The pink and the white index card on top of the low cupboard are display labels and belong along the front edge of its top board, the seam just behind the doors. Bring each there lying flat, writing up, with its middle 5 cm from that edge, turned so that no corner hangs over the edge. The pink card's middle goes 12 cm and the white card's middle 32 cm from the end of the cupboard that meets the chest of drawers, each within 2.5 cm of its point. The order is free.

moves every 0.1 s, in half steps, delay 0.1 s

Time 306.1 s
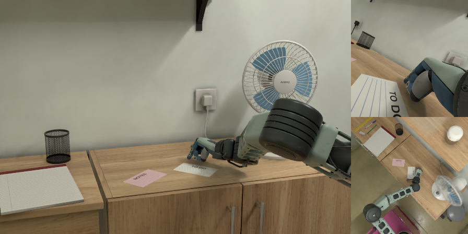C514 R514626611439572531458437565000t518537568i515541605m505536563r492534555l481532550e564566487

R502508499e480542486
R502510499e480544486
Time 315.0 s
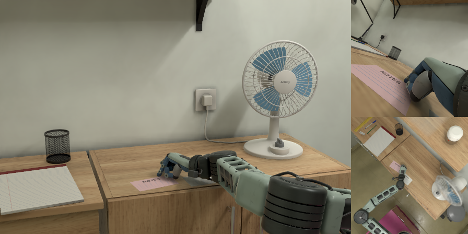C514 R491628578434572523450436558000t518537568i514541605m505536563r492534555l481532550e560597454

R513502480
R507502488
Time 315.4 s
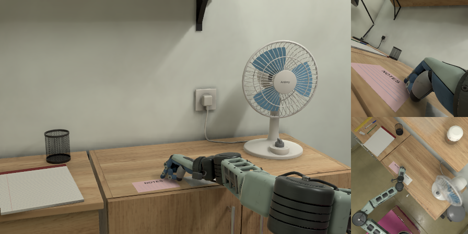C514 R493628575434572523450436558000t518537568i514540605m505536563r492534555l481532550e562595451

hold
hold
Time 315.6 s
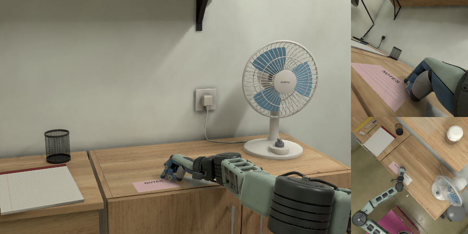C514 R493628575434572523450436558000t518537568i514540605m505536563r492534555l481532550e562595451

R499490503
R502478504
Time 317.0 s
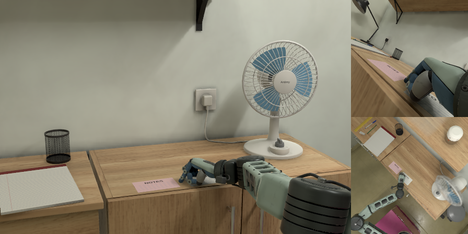C514 R507628566434572520448436556000t518537568i515542605m505536563r492534555l481532550e566593443

R464500486i500498499
R464500486
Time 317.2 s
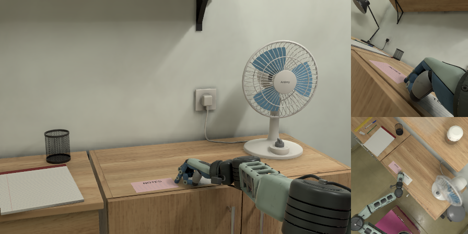C514 R503628565434572520448436556000t518537568i514541605m505536563r492534555l481532550e567593442

R470500488i500497499
R475500490
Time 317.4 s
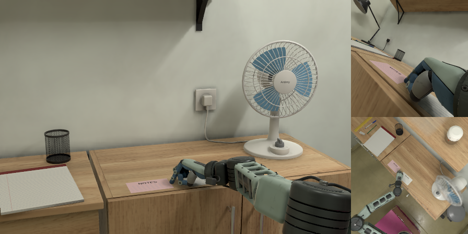C514 R500628563434572520448436556000t518537568i514541605m505536563r492534555l481532550e567593441

R486500494i500496499
Ri500498499
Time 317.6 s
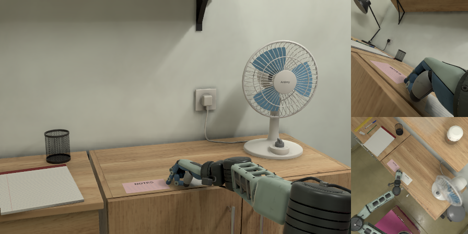C514 R497628563434572520448436556000t518537568i514540605m505536563r492534555l481532550e567594441

hold
R500502500
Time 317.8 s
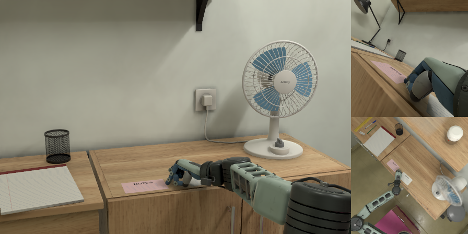C514 R497628562434572520448436556000t518537568i515539604m505536563r492534555l481532550e567594441

Ri500499500
R500502500499500498500e494528496
Re488562490
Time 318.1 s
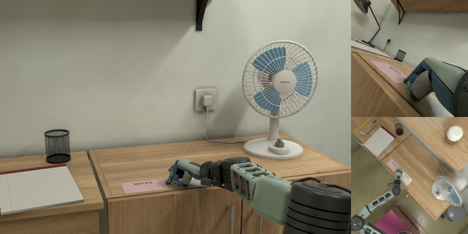C514 R497628563433572520448436556000t518537568i515539604m505536563r492534555l481532550e567594441

Ri499500500e486584489
Re486590494
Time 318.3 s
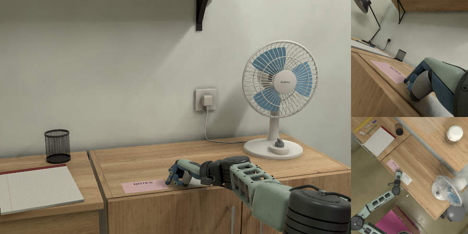C514 R497628563434573520447437557000t518537568i515540604m505536563r492534555l481532550e566600440

Re487590497
Ri500499500e490592503
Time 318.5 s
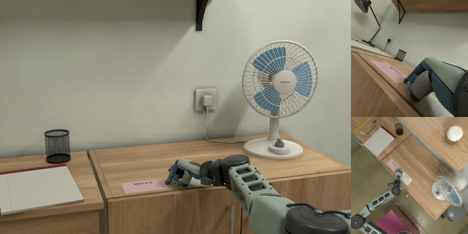C514 R497628563434573520447437557000t518537568i514540605m505536563r492534555l481532550e565609439

Re492592506
Re493594512
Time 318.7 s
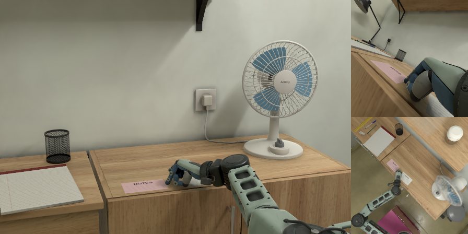C514 R497628563434572520447437557000t518537568i514540605m505536563r492534555l481532550e564618439

Re495592516
Re497594521
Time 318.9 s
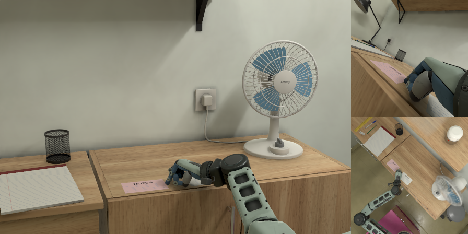C514 R497628563434572520447437557000t518537568i514540605m505536563r492534555l481532550e563628440

R500504500e499592525
R503498501e498566523
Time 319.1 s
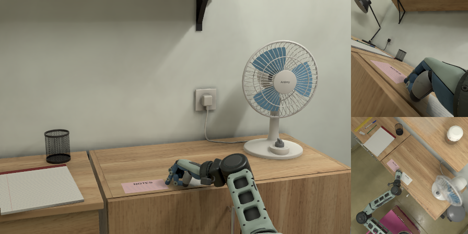C514 R497628562434572520447437557000t518537568i514541605m505536563r492534555l481532550e563637442

R505486502e496522515
R507470496500498500500e495490504
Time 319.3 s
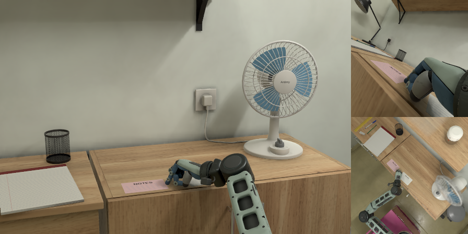C514 R497628562434572520447437557000t518537568i514541605m505536563r492534555l481532550e563645444

R507456483500494500500e497472495
R510444466500492500500i500501500e503462483
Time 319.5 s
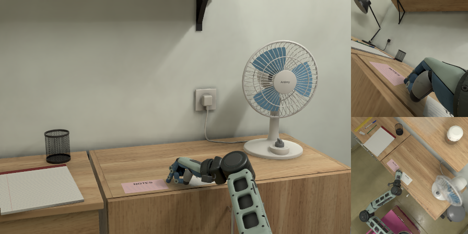C514 R498625562434573519447437556000t518537568i515540604m505536563r492534555l481532550e562644444

R515434448500490500500e510454471
R521432434500488500500e516454461
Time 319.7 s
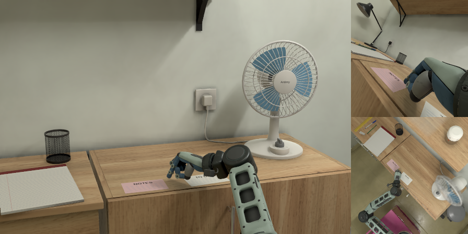C514 R498620559433573517445437555000t518537568i515539604m505536563r492534555l481532550e562640443

R525436428499488498500e520464459
R524440426499488498500e516506474
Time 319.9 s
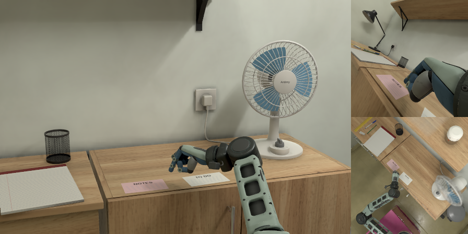C514 R500615554433573515444437553000t518537568i515540604m505536563r492534555l481532550e564635439

R526446425500488500500e509548496
R524460430500488500500e505562506
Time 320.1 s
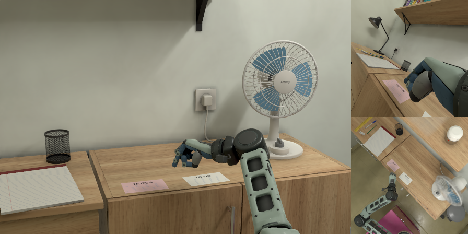C514 R503606544433573511440437550000t518537568i515540604m505536563r492534555l481532550e566635436

R520474446500492500500e503554510
R510484466500494500500e500534509
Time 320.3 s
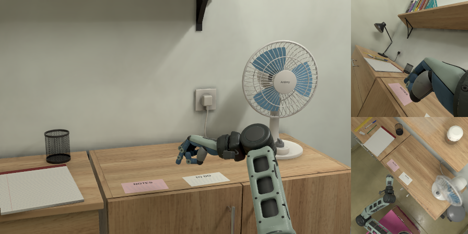C514 R505603538432573509439437548000t518537568i515540604m505536563r492534555l481532550e567642436

R505492484e499514507
hold
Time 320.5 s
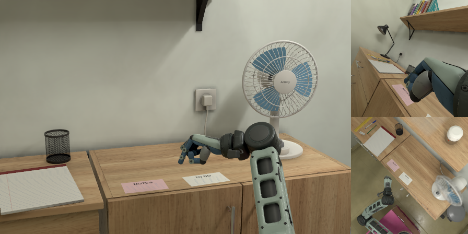C514 R506600532432573507437437546000t518537568i515540604m505536563r492534555l481532550e567646437

hold
hold
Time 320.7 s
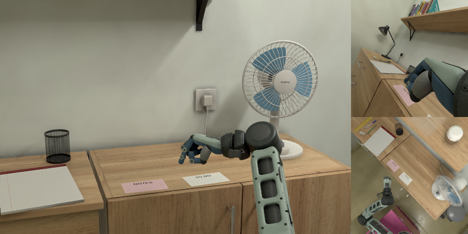C514 R507600532432573507437437546000t518537568i515540604m505536563r492534555l481532550e567646437

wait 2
R501500502
hold
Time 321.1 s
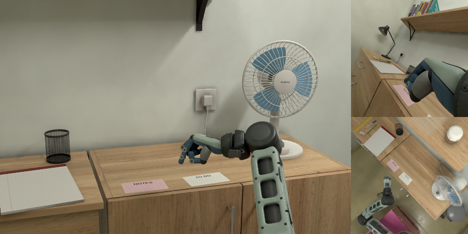C514 R507600532432573507437437546000t518537568i515540604m505536563r492534555l481532550e567646437

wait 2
Rt500501502i500502501
Rt499499515i499514504m500501510r500499504l500500501
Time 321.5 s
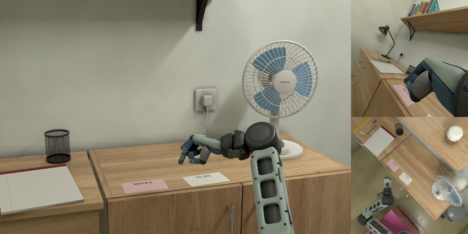C514 R506601532432573507437437546000t518537568i515541604m505536563r492534555l481532550e567646437

Rt497484532i500531504m499508527r499502522l501498512
Rt496464533i502540499m498532539r498524543l499509533
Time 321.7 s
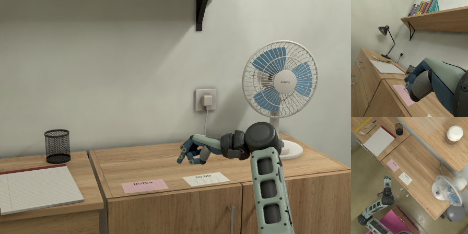C514 R506601532432573507437437546000t517537577i514549607m505536569r492533558l482532551e567646437

Rt496456520i504529498m499550531r497548541l496537539
Ri503520496m499544515r499549523l494555522
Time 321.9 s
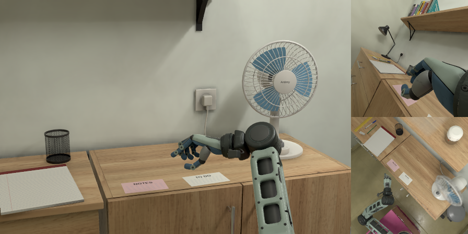C514 R506601532432573507437437546021t515523598i514569608m504545591r491536580l482530565e567646437

Ri502511497m500522502r500529505l497542504
Rt500494498m500509499r500514498l499520495
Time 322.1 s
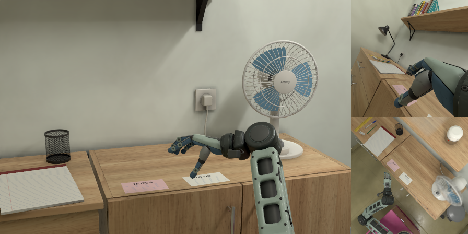C514 R506601532432573507437437546079t512493604i517585606m503585606r489579604l477574591e567646437

Rm500503499r500509498l500508496
Rr500506499
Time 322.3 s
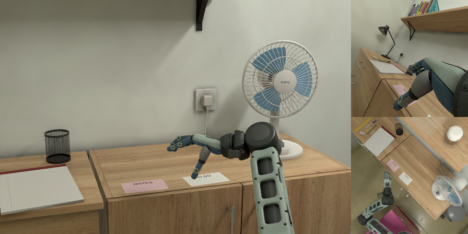C514 R506601532432573507437437546081t512491604i518587605m503588605r490585603l477584588e567646437

Rt500499500
hold
hold
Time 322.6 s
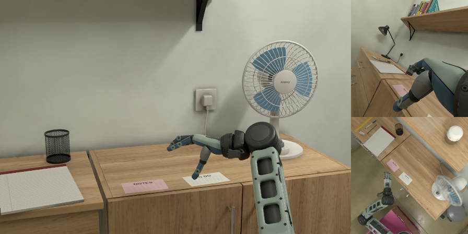C514 R506601532432573507437437546081t512489603i518587605m503589605r490590602l477587586e567646437

hold
hold
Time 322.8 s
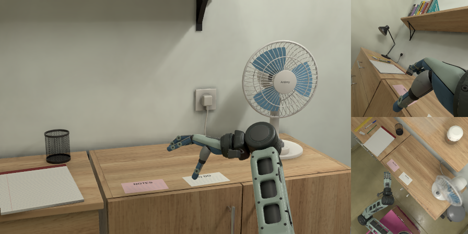C514 R506601532432573507437437546081t512489603i518587605m503589605r490590602l477587586e567646437

hold
hold
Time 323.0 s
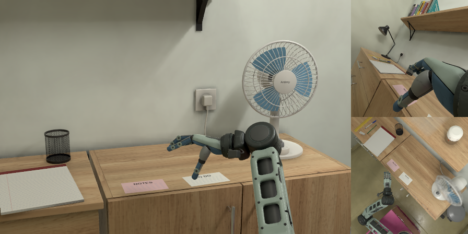C514 R506601532432573507437437546081t512489603i518587605m503589605r490590602l477587586e567646437

hold
hold
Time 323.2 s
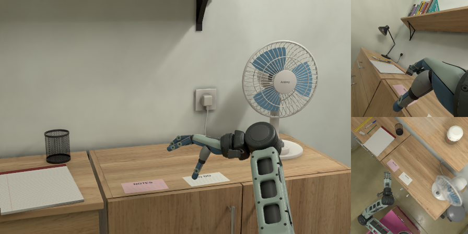C514 R506601532432573507437437546081t512490603i518587605m503589605r490590602l477587586e567646437

hold
hold
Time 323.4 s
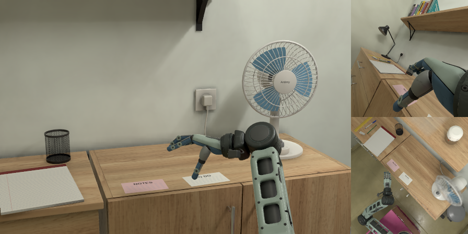C514 R506601532432573507437437546081t512490603i518587605m503589605r490590602l477587586e567646437

done
